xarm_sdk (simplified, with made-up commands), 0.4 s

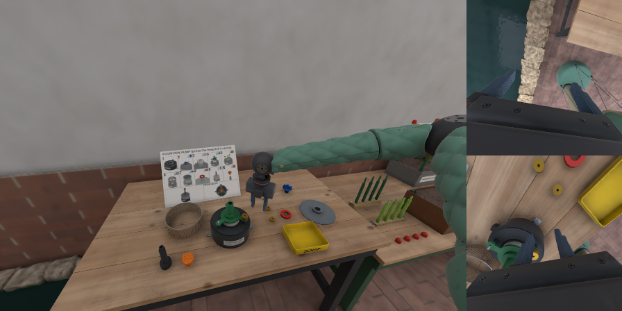R 650 -241 138, 0 0 -100, -61 -79 0, 40. L 387 578 342, 0 0 -100, 0 -100 0, 110. Base. Camera 148 -17 641, 88 -19 -44, -21 -98 0
right.set_servo_cartesian([649.7, -241.4, 137.9, -179.9, -0.2, -37.7])
right.set_gripper_position(312)
left.set_servo_cartesian([387.0, 578.0, 342.1, -179.9, 0.1, 0.0])
left.set_gripper_position(850)
base.move(0.0, 0.0, 0.0)

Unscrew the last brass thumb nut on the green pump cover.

right.set_servo_cartesian([636.2, -190.8, 148.0, -179.9, -0.3, -78.8])
left.set_servo_cartesian([386.7, 577.7, 342.2, -179.9, 0.0, 0.0])
